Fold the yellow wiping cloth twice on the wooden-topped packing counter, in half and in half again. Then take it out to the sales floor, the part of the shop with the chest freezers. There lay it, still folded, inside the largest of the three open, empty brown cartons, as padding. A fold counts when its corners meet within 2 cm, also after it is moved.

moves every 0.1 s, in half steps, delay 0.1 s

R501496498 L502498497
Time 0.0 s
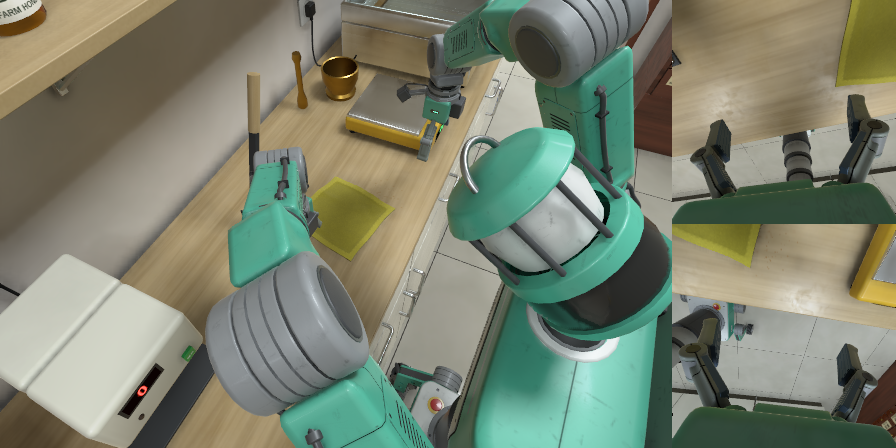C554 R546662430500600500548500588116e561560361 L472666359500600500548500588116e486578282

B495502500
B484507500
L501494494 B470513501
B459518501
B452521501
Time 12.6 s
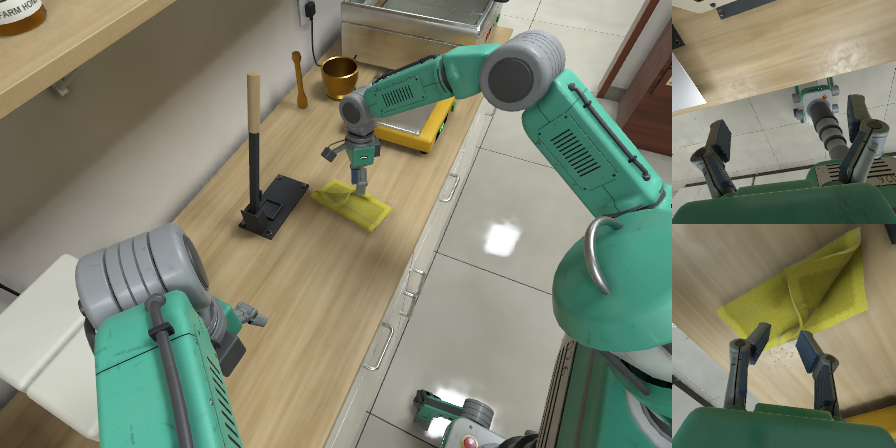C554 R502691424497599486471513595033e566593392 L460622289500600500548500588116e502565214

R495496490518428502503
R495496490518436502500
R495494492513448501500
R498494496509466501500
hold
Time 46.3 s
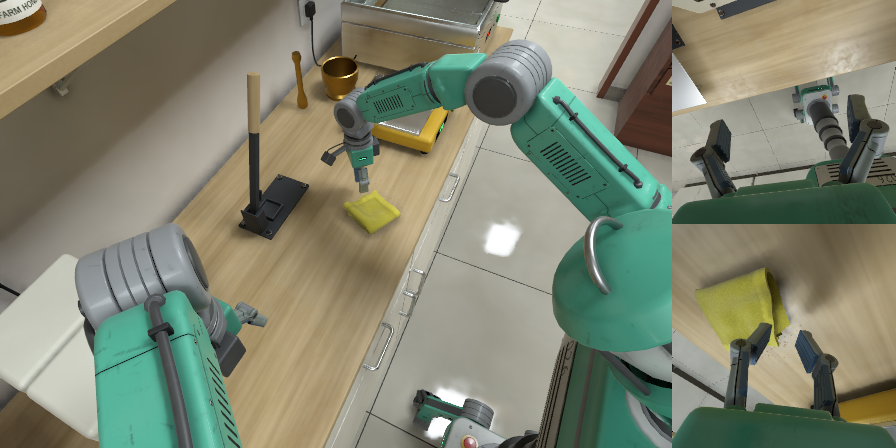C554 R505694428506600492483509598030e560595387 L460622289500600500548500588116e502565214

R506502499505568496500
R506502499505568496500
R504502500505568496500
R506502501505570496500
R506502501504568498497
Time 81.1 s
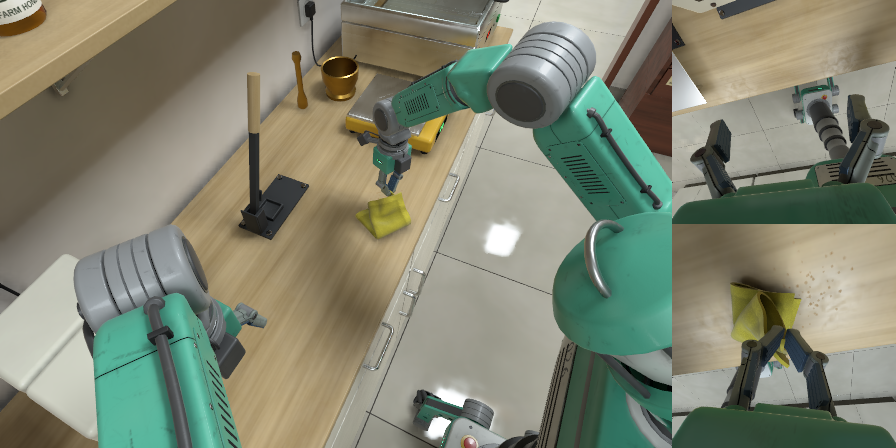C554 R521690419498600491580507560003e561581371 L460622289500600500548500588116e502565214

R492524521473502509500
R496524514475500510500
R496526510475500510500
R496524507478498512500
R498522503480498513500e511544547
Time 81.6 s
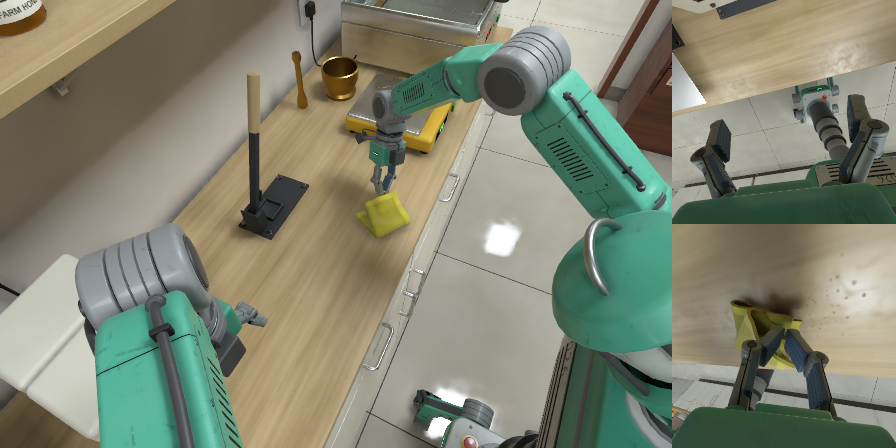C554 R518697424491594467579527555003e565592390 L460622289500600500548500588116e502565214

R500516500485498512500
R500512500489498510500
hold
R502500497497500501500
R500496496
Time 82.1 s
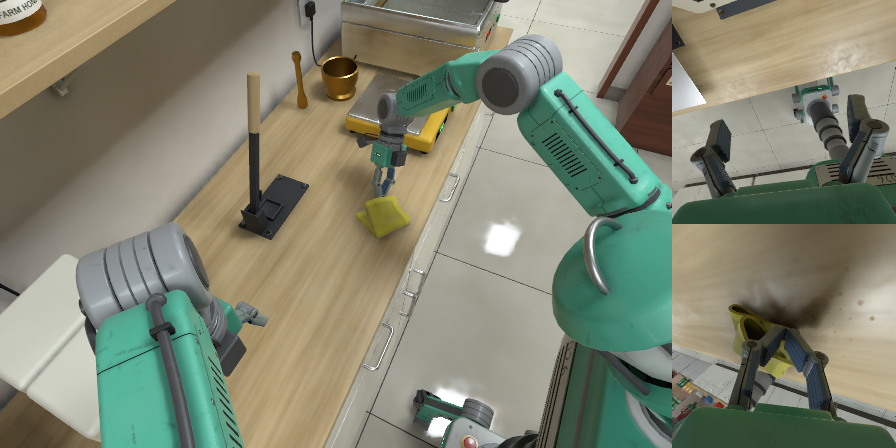C554 R518702425484588455575540552003e568599398 L460622289500600500548500588116e502565214

hold
hold
hold
R499498497505500496500
R498498496511498490500
R494498494515496483500
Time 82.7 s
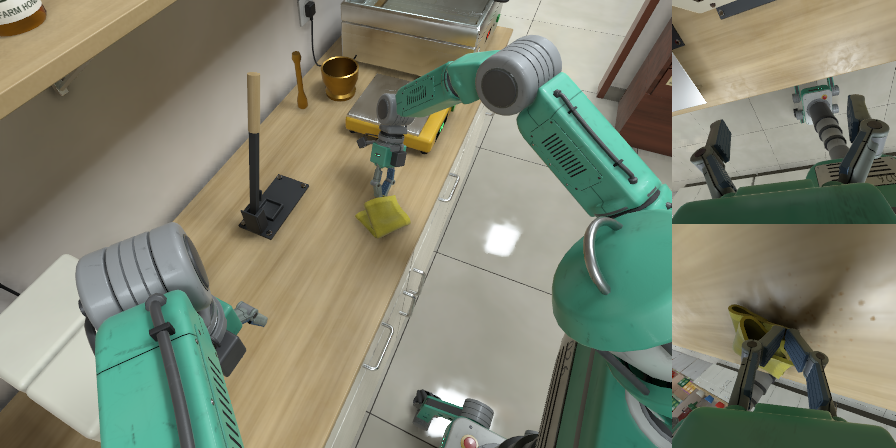C554 R517702425485588456576539552003e567599398 L460622289500600500548500588116e502565214

R494500491518496478500
R494500491521496478500
R496500495520496479500
R496502495519496481500
R498504496518496483500
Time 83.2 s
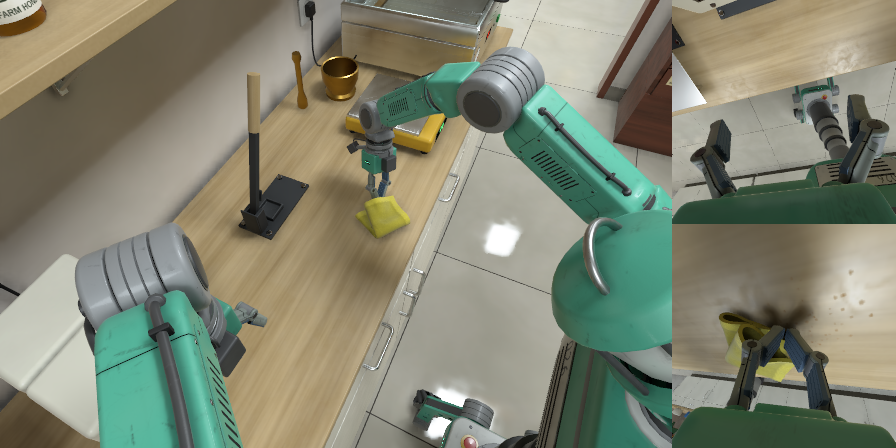C554 R516703424503596471579516559003e557599387 L460622289500600500548500588116e502565214

R496502495516496486500
R498500496514496490500
R499498497509498494500
hold
hold
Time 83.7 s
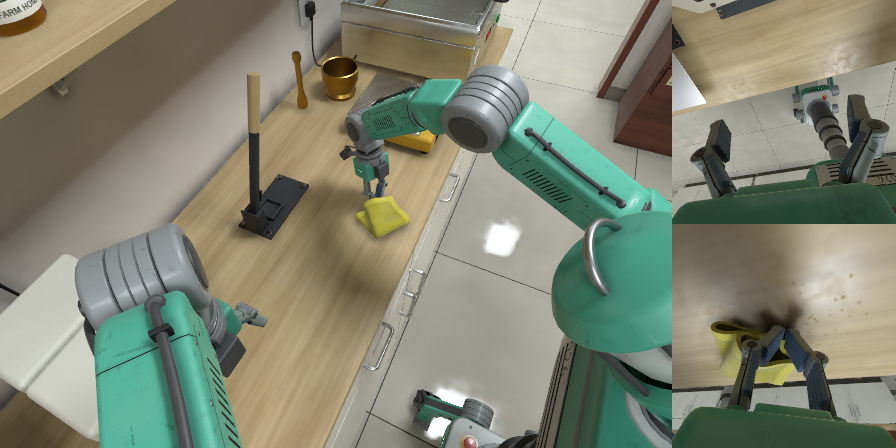C554 R515704424514598483578499563003e551601379 L460622289500600500548500588116e502565214

R503498499
hold
hold
hold
R503498499
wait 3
R503498499500500500510
R503498499500500500507
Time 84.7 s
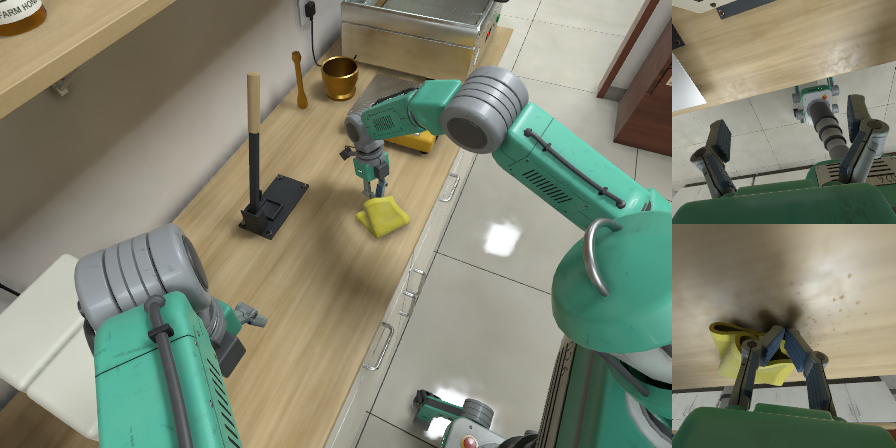C554 R515704424515598483578499563003e551601379 L460622289500600500548500588116e502565214

R504496500
R506496501500500500512
R508496502
R507496504498500499506
R507494507
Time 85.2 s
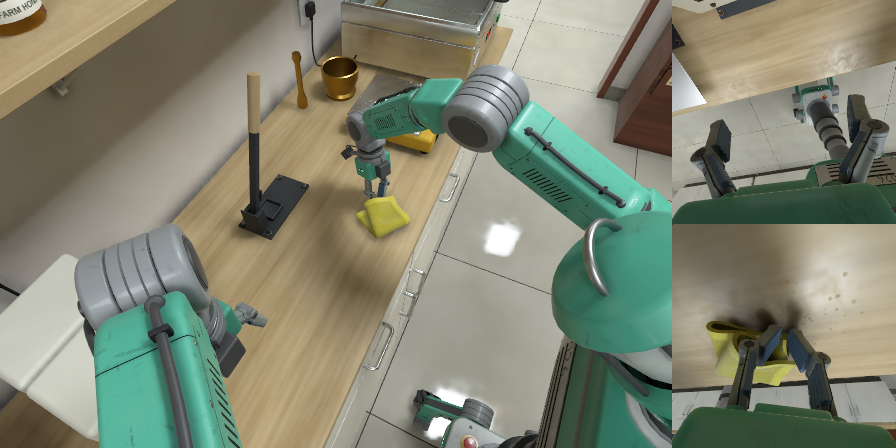C554 R516704425515597483578499563010e551601379 L460622289500600500548500588116e502565214

R508494510500500500500
R507492511
R508490514
R503486518
R498480522502498501508
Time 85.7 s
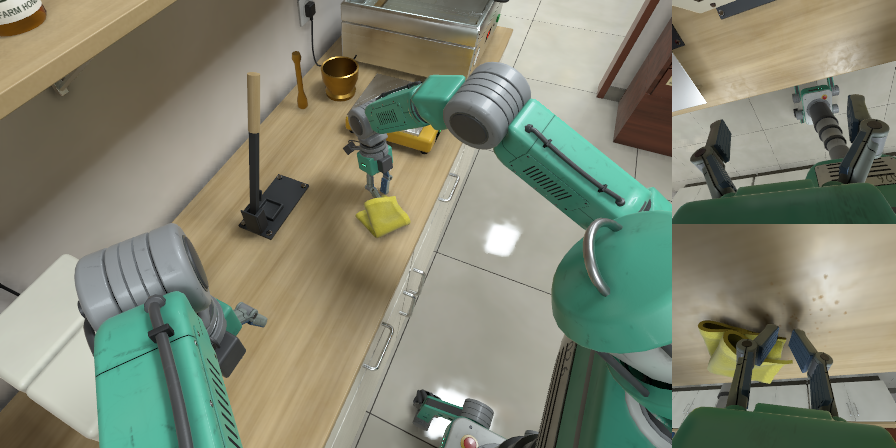C554 R518703428515597483578499563016e552601381 L460622289500600500548500588116e502565214

R492466516501486506500
R487456506502474508504
R487458502502472508500
R488468500502478508500
R496482500500488504500
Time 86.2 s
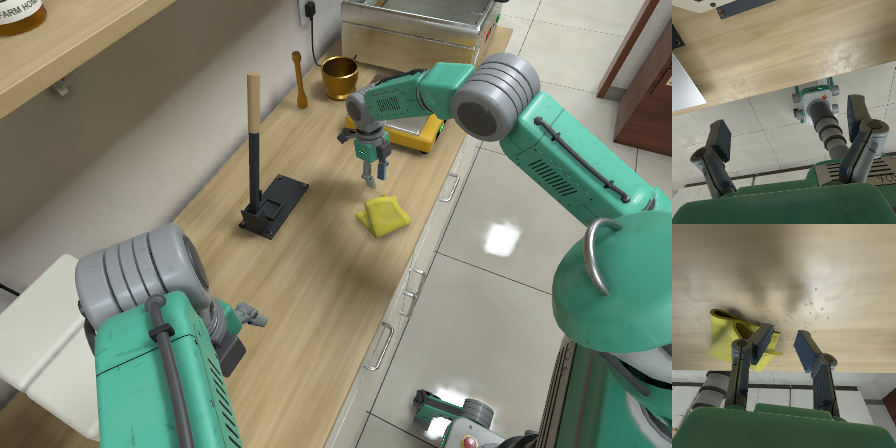C554 R515695432512598486566502575028e555598382 L460622289500600500548500588116e502565214

hold
R501496498
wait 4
R502496497
hold
hold
hold
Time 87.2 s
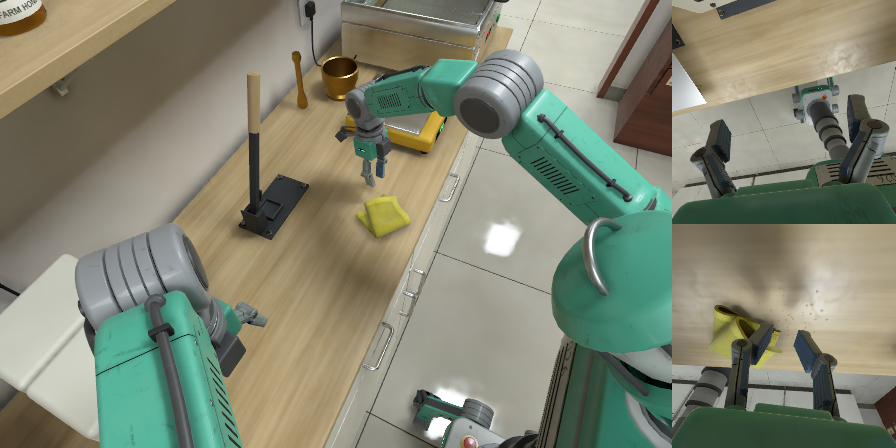C554 R514693432512598486564504577028e556597382 L460622289500600500548500588116e502565214

R499496494497506498500
R496496491493512493497
R494498487487520490497
R492498486486526489500
R492498486483528490500
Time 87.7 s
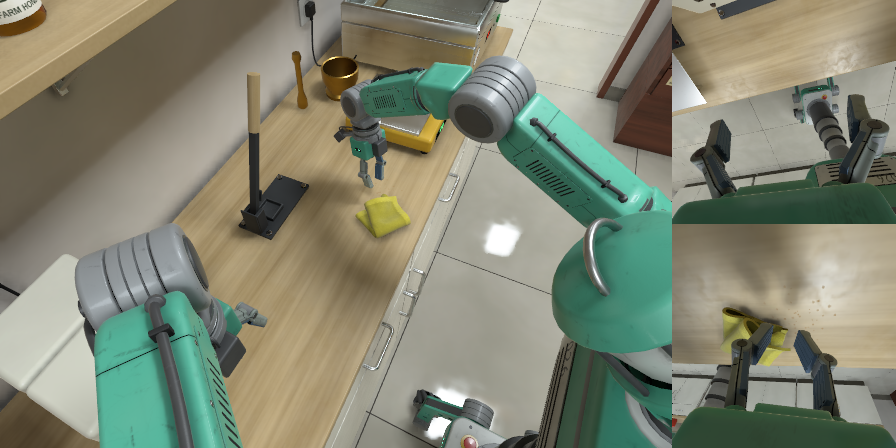C554 R513693430515596478572504569028e554600384 L460622289500600500548500588116e502565214

R493498484481526488500
R492498486481526488500
R491498485481528488500
R492498483481528488500
R492496483482528487496
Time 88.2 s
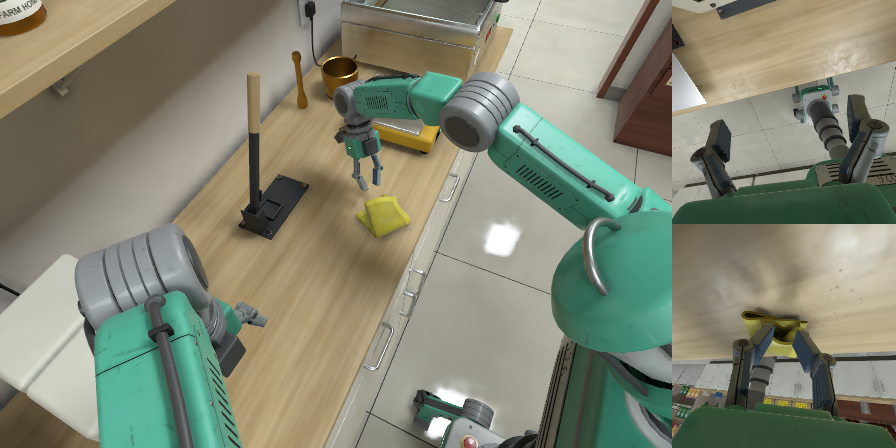C554 R510694427517589458588505548025e553610389 L460622289500600500548500588116e502565214

R492496483484528488500
R493498484483526490500
R494498487485522491500
R495498490488516493500
R498496492495510497500
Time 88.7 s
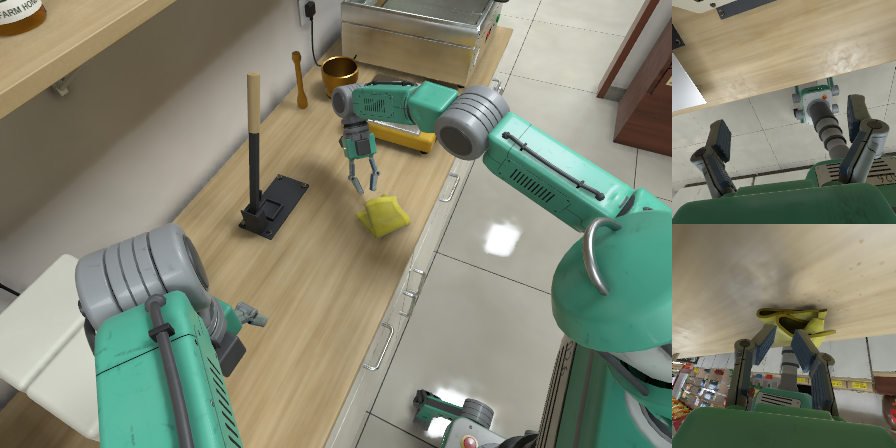C554 R508694424515580442597500526021e553620394 L460622289500600500548500588116e502565214

R501496494
hold
hold
R499504497497498501500
R498512496496498500500
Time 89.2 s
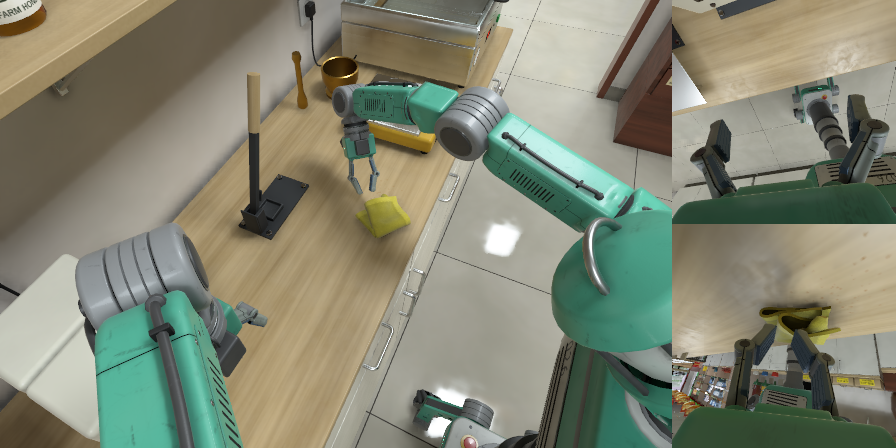C554 R507694423514579441597500523021e554621395 L460622289500600500548500588116e502565214

R499520494496500500500
R497524493494500499500
R498522492494500499500
R501518487496500500500
R502508482
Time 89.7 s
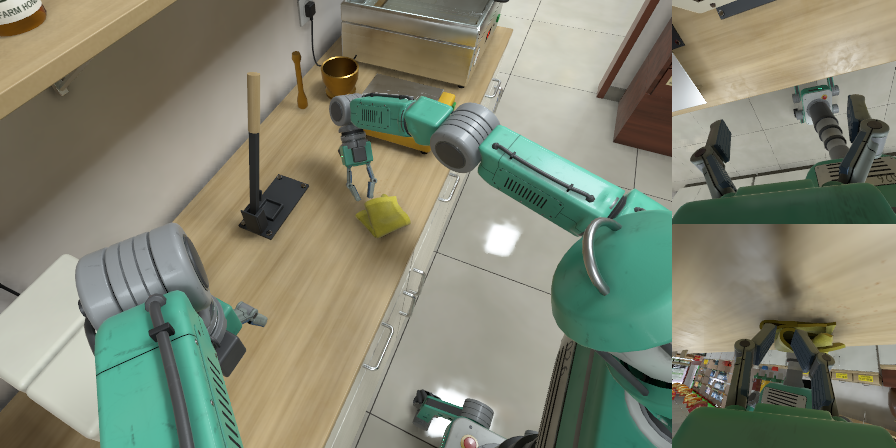C554 R506700422516576437597500524021e553631397 L460622289500600500548500588116e502565214

R503502480
R505500480
R506500483
R505498484
R505496489
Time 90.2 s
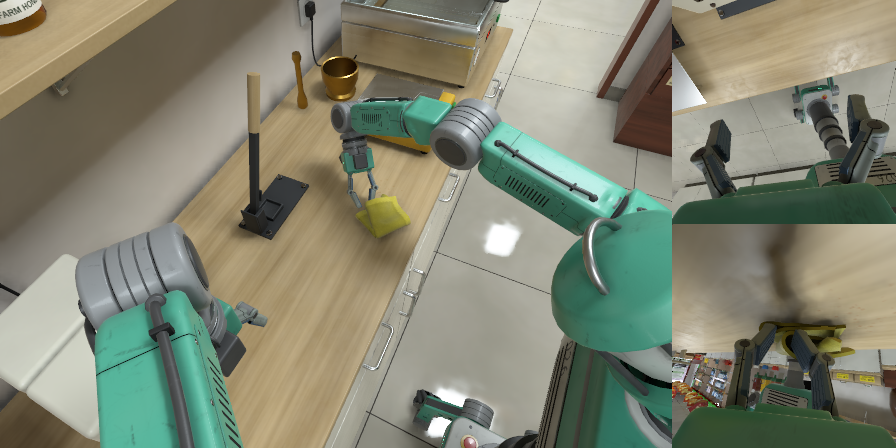C554 R507702418515575436597500524021e552628396 L460622289500600500548500588116e502565214

R502496492
hold
hold
hold
R503496495500502500490
R501494494500502500479
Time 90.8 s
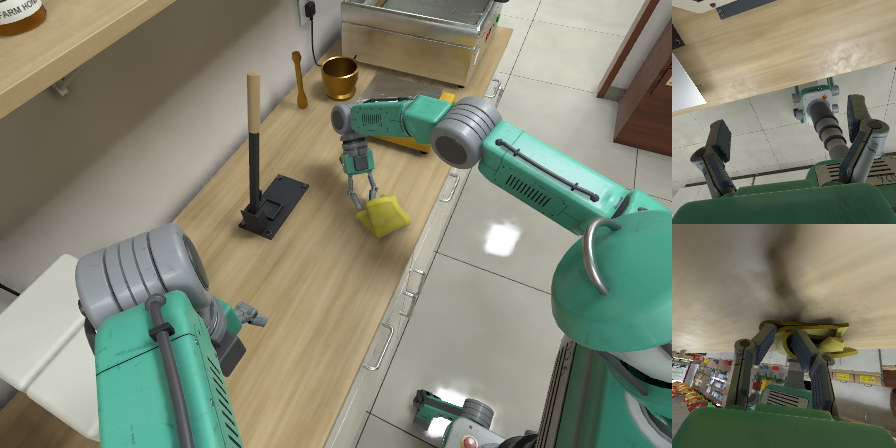C554 R507702417515575436597500524021e552626395 L460622289500600500548500588116e502565214

R499494494
R499494494
hold
R500494496
hold
hold
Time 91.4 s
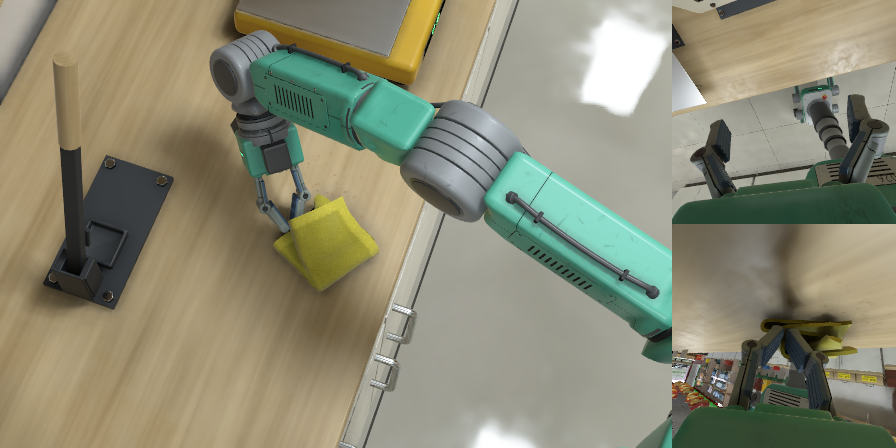C566 R493837396522575438594500534003e541761380 L462758264500600500537500593116e513701195

hold
R499492494502496504500
R493490489504490508500
R488488483506484515500e489488478
R486488479506482518500
R485490480508484516500
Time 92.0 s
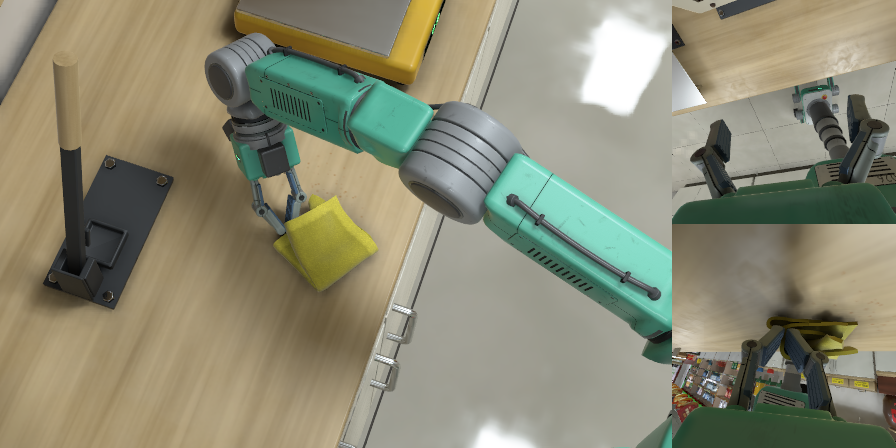C566 R491836395522578441591505541003e540758377 L462758264500600500537500593116e513701195

R487494484506486512500
R490498487504488511500
R493498489502492507500
R498498493502496504500
R501498496
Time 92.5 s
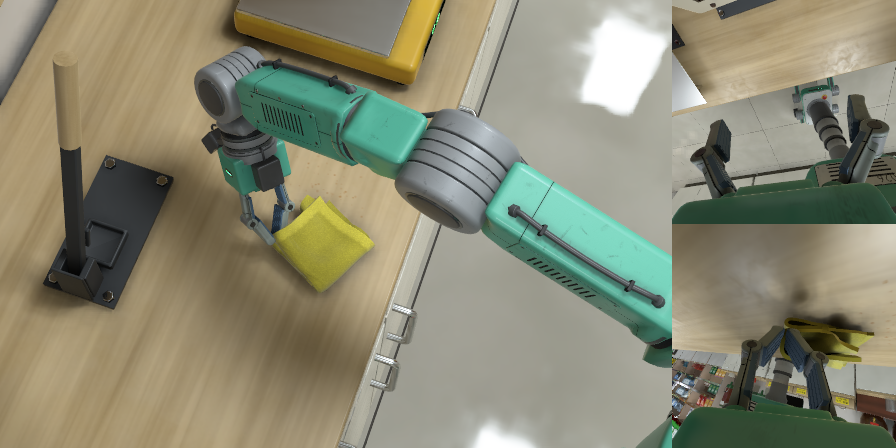C566 R487836391520583447585513551003e539754373 L462758264500600500537500593116e513701195

R502496497
hold
hold
R504492498502500504500
R505486497507502508500
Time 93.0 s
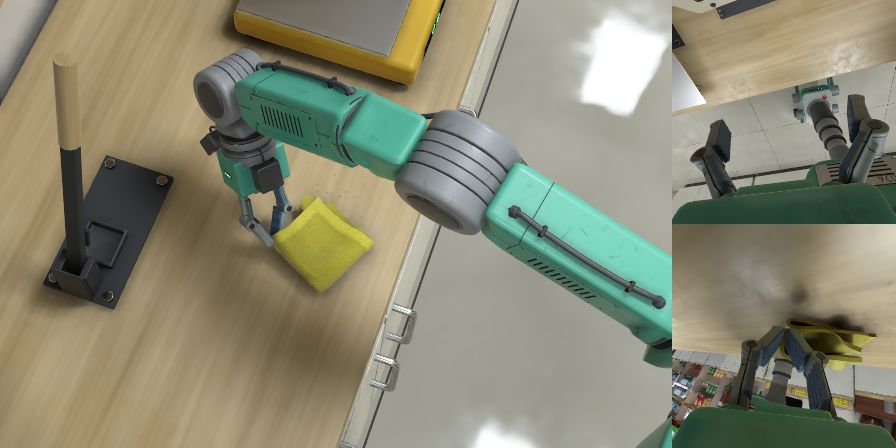C566 R487836391519583448584513552003e539753372 L462758264500600500537500593116e513701195

R509480495511504512500
R511478493514504514500
R512478497514506514500
R514480498514508514500
R516482500511510512500
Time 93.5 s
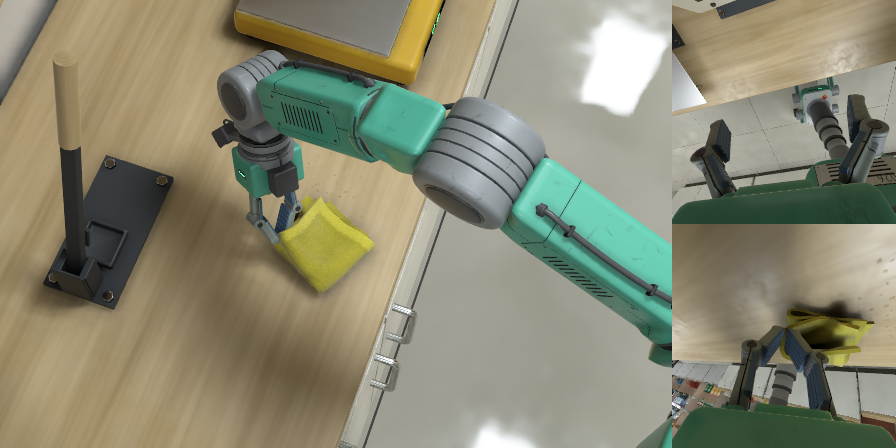C566 R489832390507590456585518550003e542740368 L462758263500600500537500593116e513701195

R516484500509514507500
R513488500508514506500
R510490500506510505500
hold
R504496498
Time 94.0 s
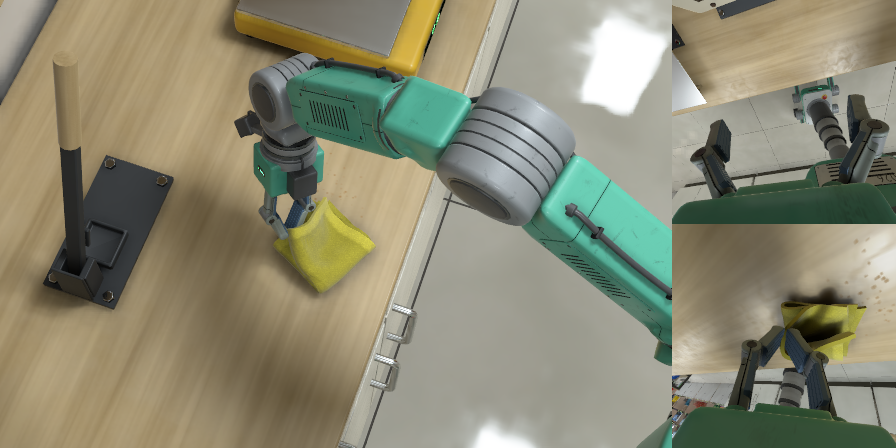C566 R493829391497593463588520542003e547729364 L462758263500600500537500593116e513701195

hold
hold
R498502499496500499500
R494506501491498495500
R492514501487494490500
R490518503486492489500
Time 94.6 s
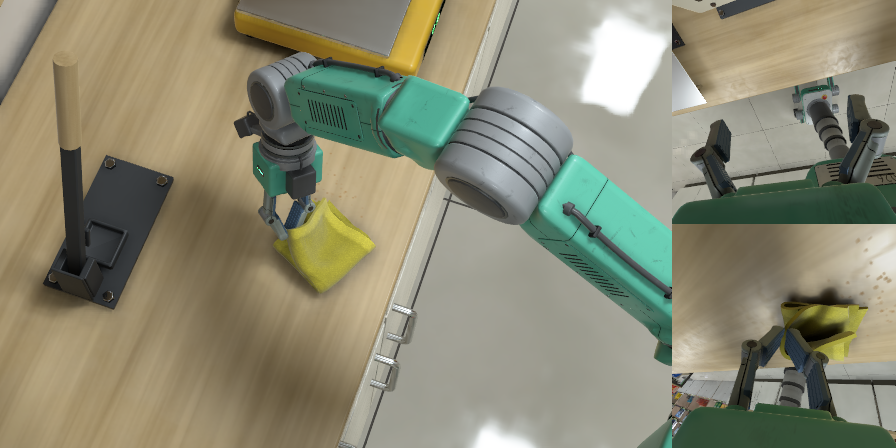C566 R492830391499592460589520542003e546731366 L462757263500600500537500593116e513701195

R492518501484494488500
R492516501486494489500
R494514501486494489500
R497510500487496490500
R498506499492498494500
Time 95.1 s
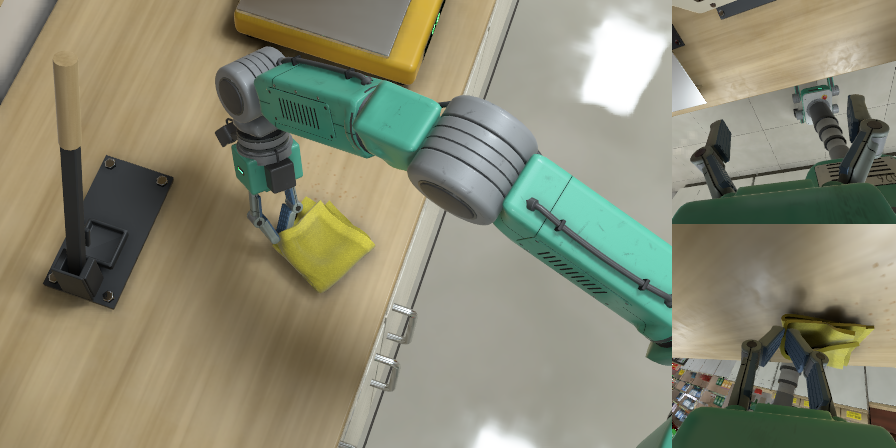C566 R489835391512585449588515546003e541747372 L462758264500600500537500593116e513701195

R501500498498500499510
R502498497500500500503
R502496497500500500505
R501498498
hold
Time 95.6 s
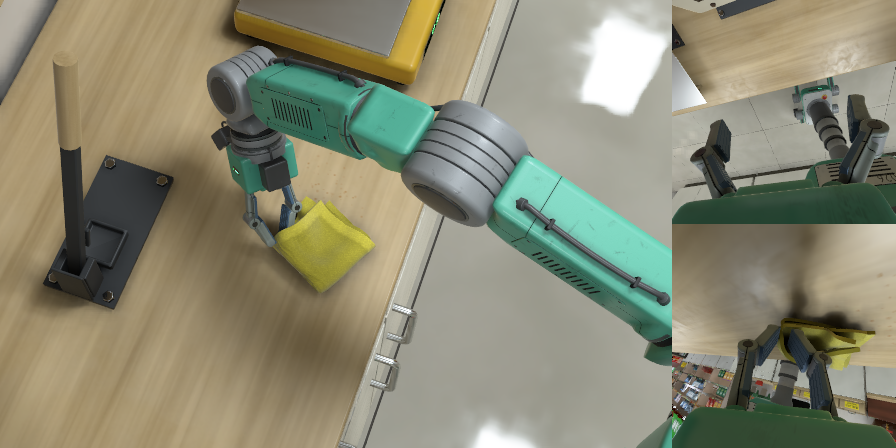C566 R489836391515583446588514546014e540751374 L462757264500600500537500593116e513701195

hold
R501496498502500501503
hold
hold
hold
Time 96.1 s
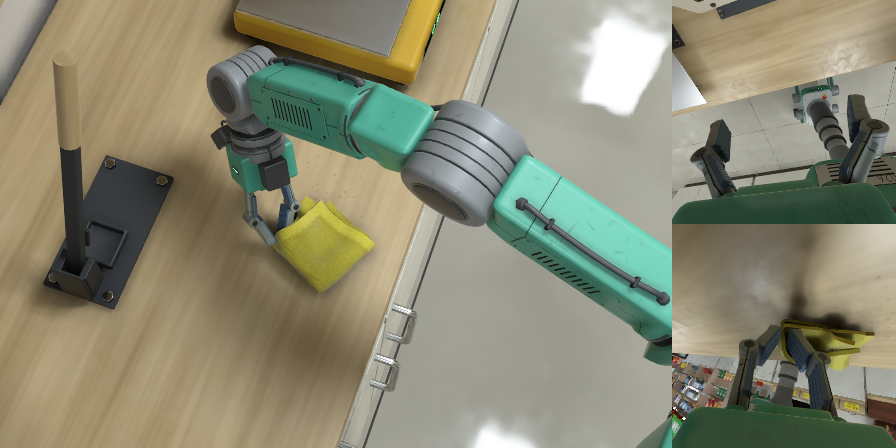C566 R489836392515583446588514546010e540751374 L462758264500600500537500593116e513701195

R501496498
hold
R500496500500500500503
R498496506
R496494512
R494494513
R495492516500500500503
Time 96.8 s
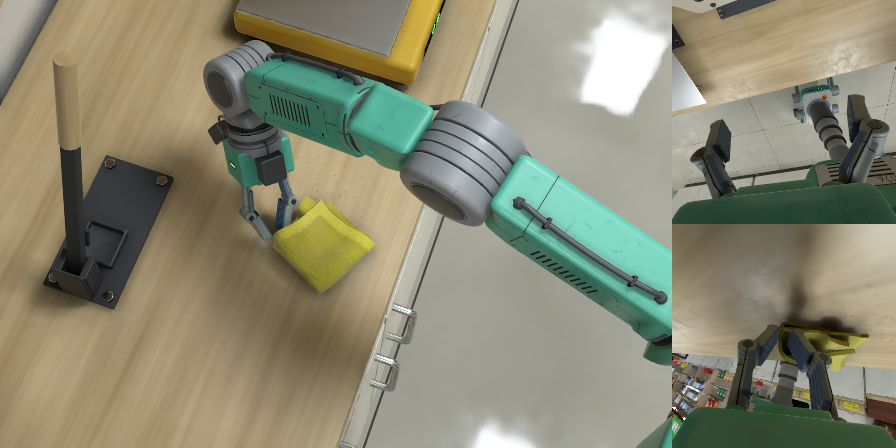C566 R487836394515583446588514546013e540753375 L462758264500600500537500593116e513701195

R501486524503500500500
R511480532507502498503
R519474538508502496500
R521474537508502496500
R519478531507502498503
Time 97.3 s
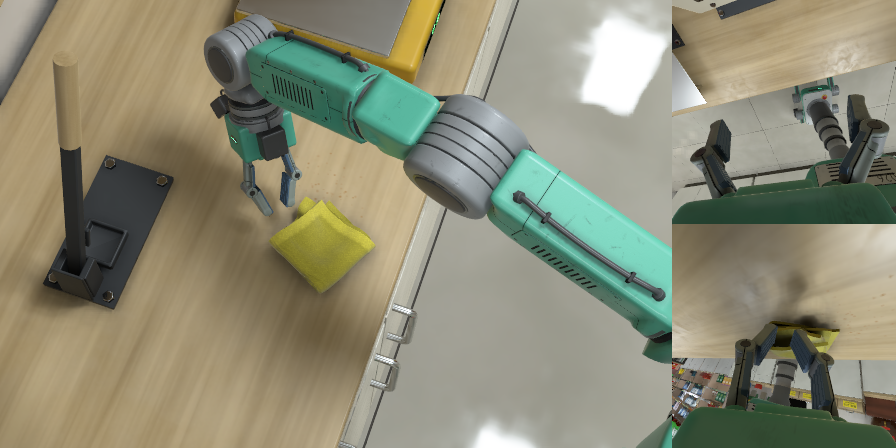C566 R489832402516585450588510546019e541755378 L462758264500600500537500593116e513701195

R515482522507502498500
hold
R504494501
hold
hold
R507498498499496507500
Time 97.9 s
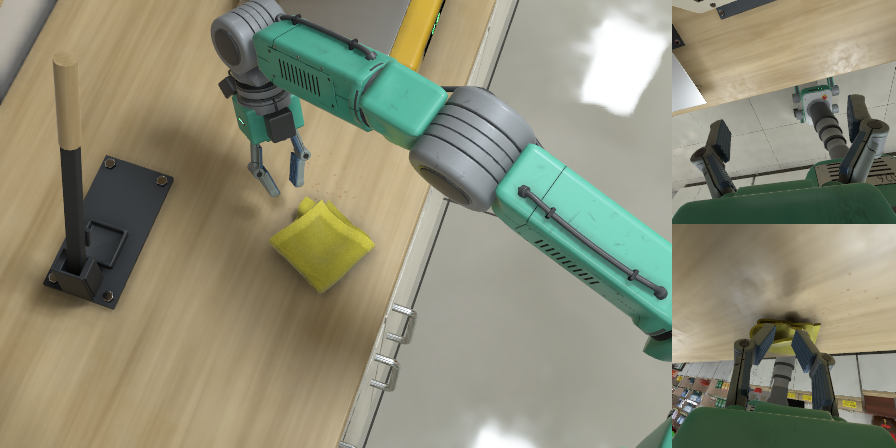C566 R491830407517587453589507545022e543753379 L462758264500600500537500593116e513701195

R510498500499494517500
R513496500497492526500
R516498500498488532500e520464511
R517500501497488533500e526466513
R516498502497488533500
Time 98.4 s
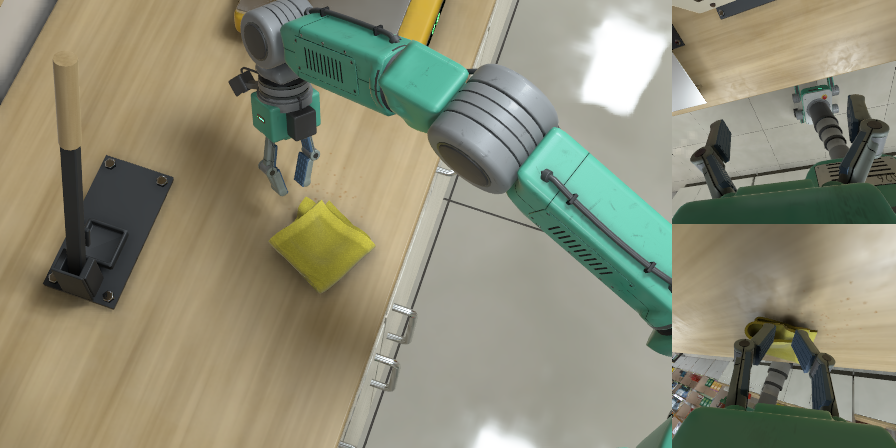C566 R494830407503587452582526551022e547745380 L462757264500600500537500593116e513701195

R516498502497488533500
R516498502498488534500
R517498501498488534500
R516498502498488532500
R514498501497490526500
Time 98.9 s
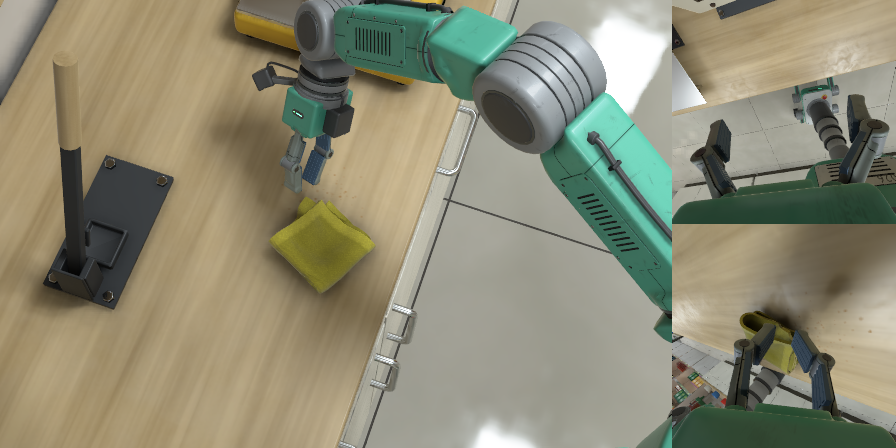C566 R498831409481583448564551558022e557737387 L462758264500600500537500593116e513701195

R510496500497492520500
R504496498498496512500
R502496497
hold
hold
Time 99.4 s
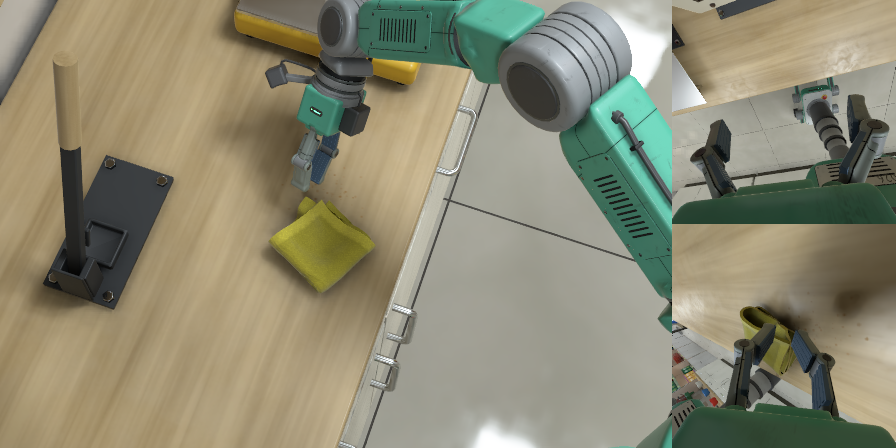C566 R499831409474579445554559560022e564736393 L462758264500600500537500593116e513701195

R501498498497502495500
R501500496492504488500
R499504494487508482500
R498504493482510478503
R499504492480510477500
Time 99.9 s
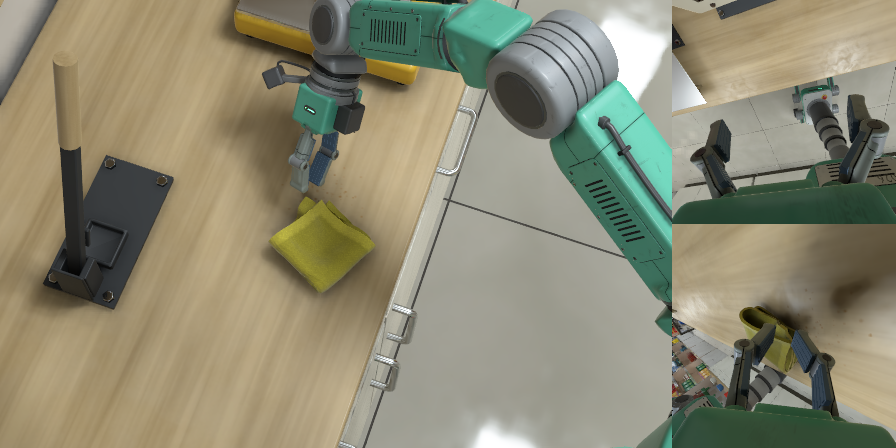C566 R499832409479578441563557553022e561739393 L462758264500600500537500593116e513701195

R499504492482508478500
R500506490485506480500
R499508489490504487500
R498508486495504493500
R500508484
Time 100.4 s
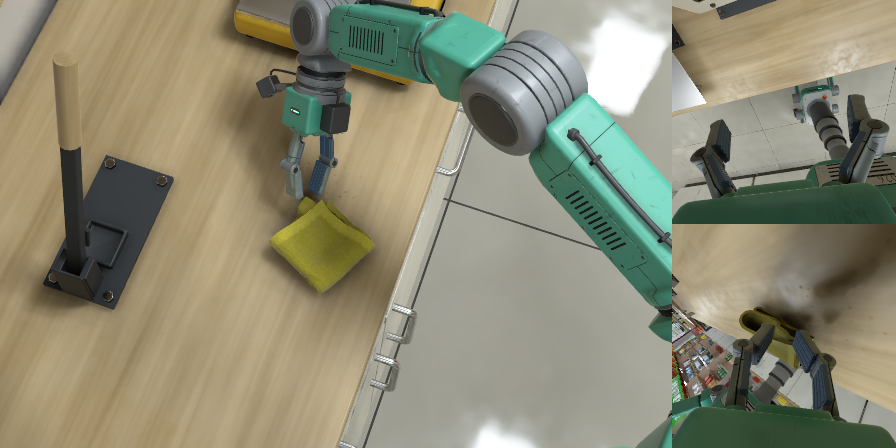C566 R498835407488572431575552542025e556749393 L462758264500600500537500593116e513701195

R500506487
R500504490
R501502493
hold
hold
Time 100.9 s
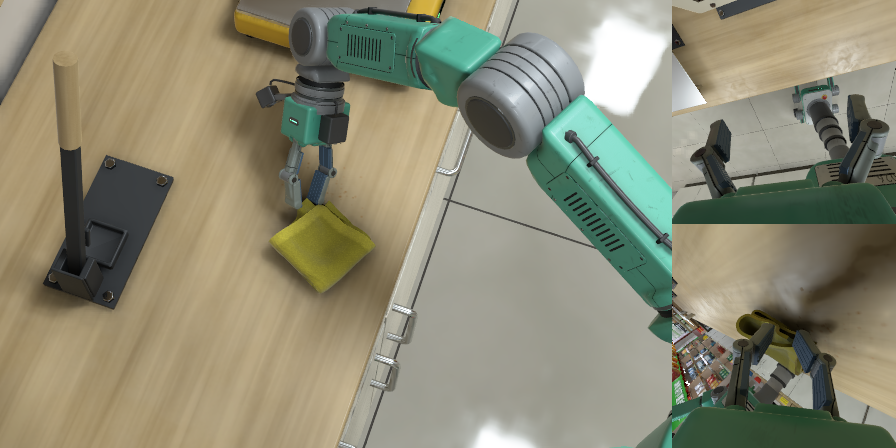C566 R498837405488572431575552541025e555750393 L462758264500600500537500593116e513701195

hold
R500494497499500502488
R498492496499498502475
R497492495
hold
R499494494
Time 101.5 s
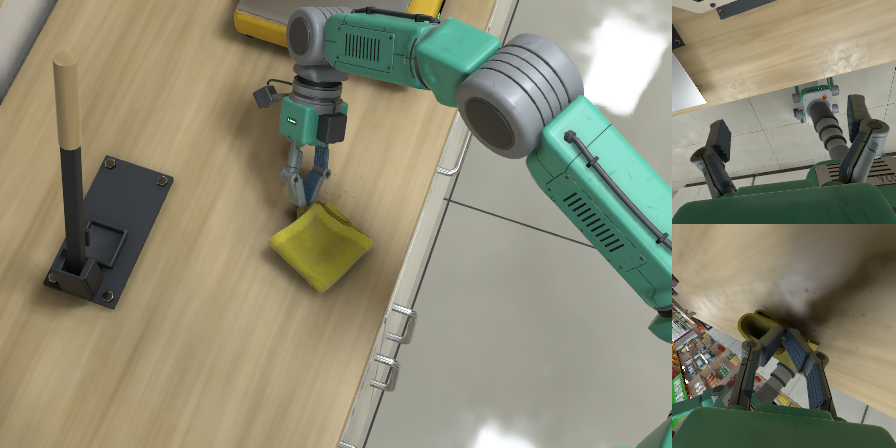C566 R497836405488571431575552541003e555750393 L462758264500600500537500593116e513701195

hold
hold
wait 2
R504492498505502507500
R508488499510504513500
R514482498517506521500e524448496
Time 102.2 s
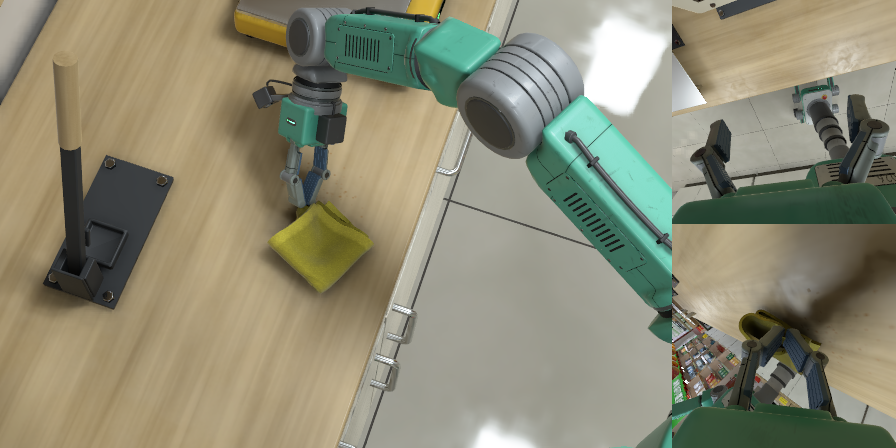C566 R497836404487572432574553541003e556748392 L462758264500600500537500593116e513701195

R517480498521508525500
R517482498523508526500
R515488497521506525500
R515494497521506525500
R514496498521508525500
